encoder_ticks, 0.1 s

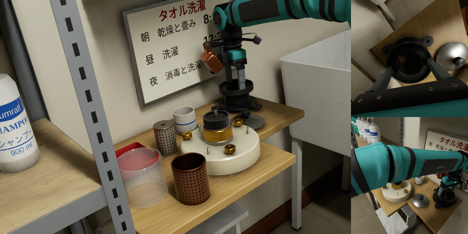R joints 14 26 75 0 79 -81, 886 -212 89, 0 0 -100, -91 40 0, 91. Camera 59 667 518, 74 -54 -40, -64 -75 -16
2212,2342,2901,2048,2945,1132,91

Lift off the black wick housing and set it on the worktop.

2212,2341,2905,2048,2941,1132,103
